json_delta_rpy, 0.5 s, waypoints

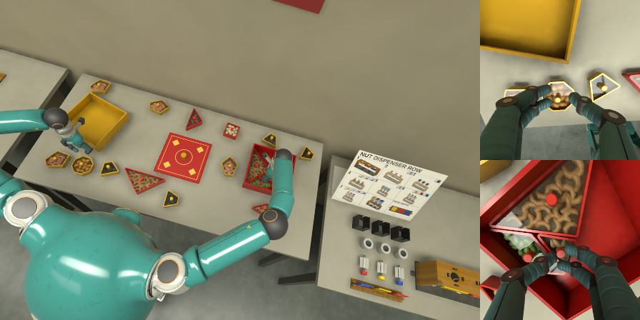R 596 -416 51, 7 1 -100, 89 -45 6, 4, tips 0 -13 144, 12 15 147, -12 3 142. L 348 347 105, 1 0 -100, 0 -100 0, 26, tips 0 22 146, 12 -21 146, -12 -20 146. Base. Camera 42 -315 1208, 44 4 -89, 37 -92 14

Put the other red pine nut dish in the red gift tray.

{"right": {"position": {"x": -27.6, "y": -5.0, "z": 33.6}, "rotation": {"roll": 0.2, "pitch": 0.8, "yaw": -3.3}, "grip": 0.20, "thumb": {"thumb_x": 0.0, "thumb_y": -8.5, "thumb_z": 0.5}, "index": {"index_x": 0.0, "index_y": 6.7, "index_z": -0.9}, "middle": {"middle_x": 0.0, "middle_y": 17.3, "middle_z": 4.7}}, "left": {"position": {"x": 0.1, "y": 0.1, "z": 0.1}, "grip": 0.21, "thumb": {"thumb_x": 0.0, "thumb_y": 0.5, "thumb_z": -0.3}, "index": {"index_x": 0.0, "index_y": -0.1, "index_z": -0.1}, "middle": {"middle_x": 0.0, "middle_y": -0.4, "middle_z": 0.1}}, "base": {"forward": -0.1, "left": 0.1, "turn_left": 0.0}}
